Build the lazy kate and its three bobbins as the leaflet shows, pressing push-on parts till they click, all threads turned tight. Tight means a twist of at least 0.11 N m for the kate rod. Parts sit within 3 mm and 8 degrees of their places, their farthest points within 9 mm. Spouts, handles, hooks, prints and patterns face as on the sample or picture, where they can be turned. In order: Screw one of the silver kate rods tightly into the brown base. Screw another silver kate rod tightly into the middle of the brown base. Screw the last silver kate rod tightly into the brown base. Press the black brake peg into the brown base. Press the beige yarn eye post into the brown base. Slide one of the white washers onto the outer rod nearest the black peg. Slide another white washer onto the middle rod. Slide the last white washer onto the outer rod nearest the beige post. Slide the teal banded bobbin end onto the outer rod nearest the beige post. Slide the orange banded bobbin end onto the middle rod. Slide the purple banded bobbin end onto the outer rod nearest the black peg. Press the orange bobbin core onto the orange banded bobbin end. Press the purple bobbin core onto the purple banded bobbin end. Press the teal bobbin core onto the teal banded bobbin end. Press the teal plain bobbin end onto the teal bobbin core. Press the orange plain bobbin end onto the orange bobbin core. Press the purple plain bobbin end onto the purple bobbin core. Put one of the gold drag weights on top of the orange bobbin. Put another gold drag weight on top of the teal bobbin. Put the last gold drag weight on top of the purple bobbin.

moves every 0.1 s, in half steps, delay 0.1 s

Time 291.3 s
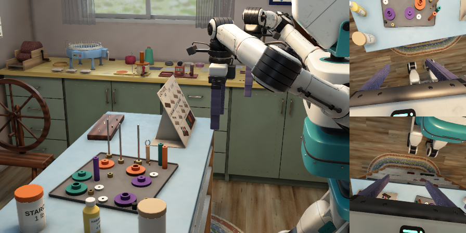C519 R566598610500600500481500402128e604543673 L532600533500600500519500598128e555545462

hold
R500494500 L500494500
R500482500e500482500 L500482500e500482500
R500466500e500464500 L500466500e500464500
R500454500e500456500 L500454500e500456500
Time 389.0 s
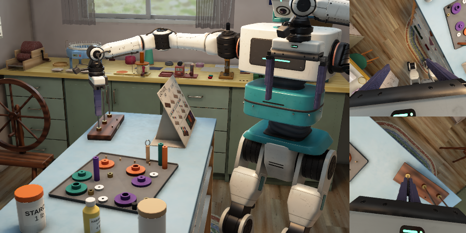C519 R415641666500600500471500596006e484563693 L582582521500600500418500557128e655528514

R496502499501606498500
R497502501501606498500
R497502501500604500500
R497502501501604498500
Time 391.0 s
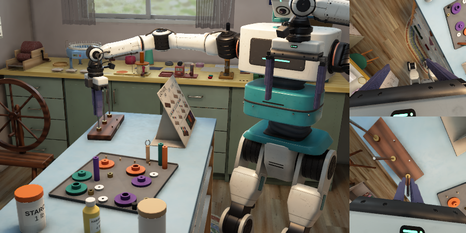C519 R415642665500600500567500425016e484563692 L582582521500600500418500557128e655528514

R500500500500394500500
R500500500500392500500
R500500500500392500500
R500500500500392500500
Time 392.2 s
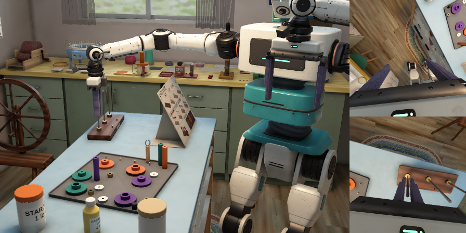C519 R415642666500600500495500600016e484564692 L582582521500600500418500557128e655528514

R500500500498392499500
R500500500500392500500
R500500500500392500500
R500500500500392500500
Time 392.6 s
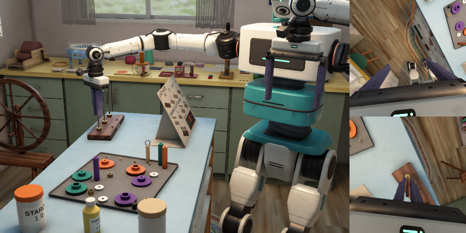C519 R415642666501600500422500563016e484564692 L582582521500600500418500557128e655528514

R500500500498392499500
R500500500498400499500
R500500500500438500500
R500500500500478500500
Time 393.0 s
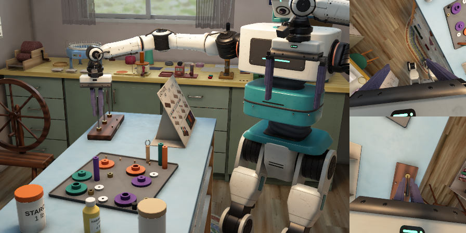C519 R415642665501600500400501492016e484564692 L582582521500600500418500557128e655528514

hold
R500500500500502500484
hold
hold
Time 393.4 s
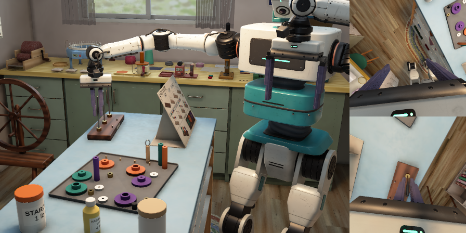C519 R415642665501600500401501489016e484564692 L582582521500600500418500557128e655528514

hold
hold
hold
R498500499500506500500
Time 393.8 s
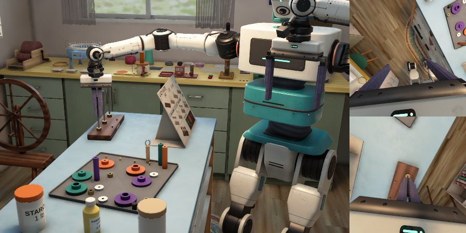C519 R415642665500600500401500489006e484563692 L582582521500600500418500557128e655528514

R498500499500546500500
R498500499500588500500
R498500499500606500500
R498500499500608500500
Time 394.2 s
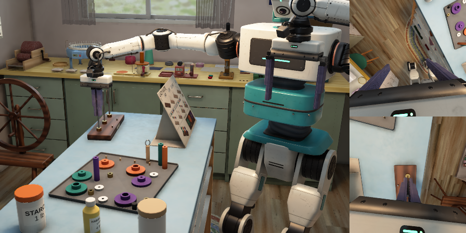C519 R415642665500600500405500533006e484563692 L582582521500600500418500557128e655528514

R498500499501608498500
R498500499501610498500
R498500499500610500500
R498500499500610500500
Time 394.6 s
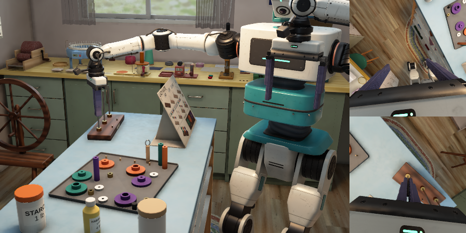C519 R415642665500600500460500592006e484564692 L582582521500600500418500557128e655528514

R498500499501610498500
R498500499501610498500
R498500499500610500500
R498500499500610500500
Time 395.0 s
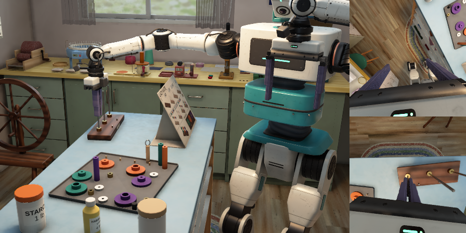C519 R415642665500600500542500591006e484564692 L582582521500600500418500557128e655528514

R498498499501608498500
R498498499500608500500
R500498500500610500500
R497498501501610498500
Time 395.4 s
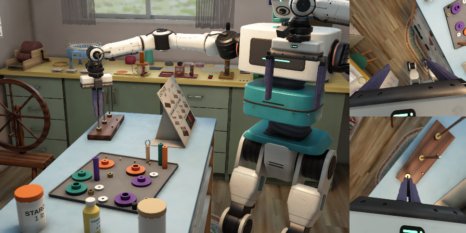C519 R415642665500600500595500530006e484563693 L582582521500600500418500557128e655528514

R498498499500608500500
R500498500500608500500
R498498499500608500500
R498498499500600500510
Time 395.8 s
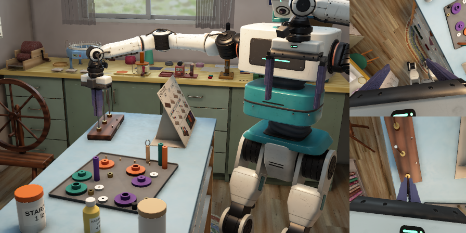C519 R415642665500600500586500449006e484564692 L582582521500600500418500557128e655528514

R498498499500562500500
R500498500500522500500
hold
hold
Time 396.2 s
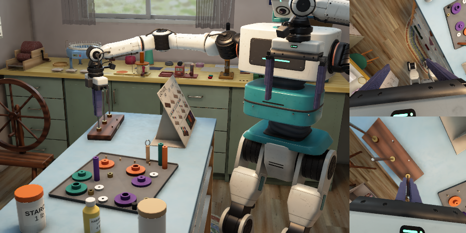C519 R415642665500600500560500420016e484564692 L582582521500600500418500557128e655528514

R500500500
hold
hold
R500500500500452500500
R500500500500406500500
